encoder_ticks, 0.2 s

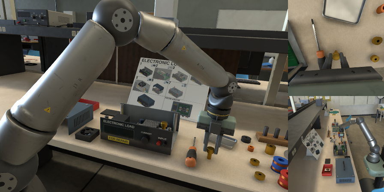R joints 46 32 -4 88 3 59 -47, 410 -425 39, 0 0 -100, -8 -100 0, 24. Torso joints 442. Base. Camera -194 -362 388, 91 28 -30, 31 -95 6
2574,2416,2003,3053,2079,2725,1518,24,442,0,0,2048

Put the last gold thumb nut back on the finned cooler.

2574,2401,2002,3037,2078,2756,1519,0,442,0,0,2048
